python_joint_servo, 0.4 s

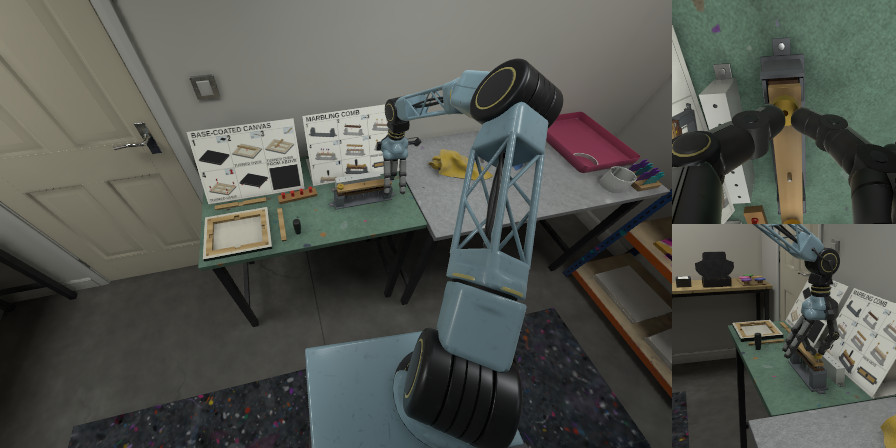R joints 30 61 35 76 -38 54 -165, 856 -142 140, 0 0 -100, -100 3 0, 4, tips 0 -11 175, 30 106 172, 0 16 178, -30 101 174. Torso joints 607. Camera 14 193 954, 60 -8 -80, -14 -99 0
arm.servo_j([0.519, 1.071, 0.604, 1.328, -0.666, 0.950, -2.879])
arm.gripper.move(0.004)
arm.move_thumb(0.000, -0.011, 0.175)
arm.move_index(0.030, 0.106, 0.172)
arm.move_middle(0.000, 0.016, 0.178)
arm.move_ring(-0.030, 0.101, 0.174)
torso.move(0.607)

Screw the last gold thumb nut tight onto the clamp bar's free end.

arm.servo_j([0.516, 1.081, 0.599, 1.326, -0.670, 0.940, -2.876])
arm.gripper.move(0.000)
arm.move_thumb(0.000, -0.007, 0.173)
arm.move_index(0.030, 0.107, 0.171)
arm.move_middle(0.000, 0.007, 0.174)
